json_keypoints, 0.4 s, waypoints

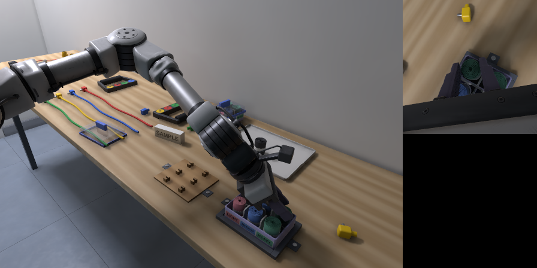R 526 -573 63, 29 -58 -76, -89 -45 0, 32. Base. Camera 67 -637 499, 74 44 -51, 52 -85 1
{"arm": {"points": [491.2, -502.9, 154.2, 549.3, -560.9, 62.9, 503.4, -584.3, 63.1]}, "base": [0.0, 0.0, 0.000]}

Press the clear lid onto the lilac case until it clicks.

{"arm": {"points": [491.5, -502.0, 169.2, 556.2, -556.6, 77.9, 496.9, -586.8, 78.2]}, "base": [-0.2, 0.0, 0.000]}
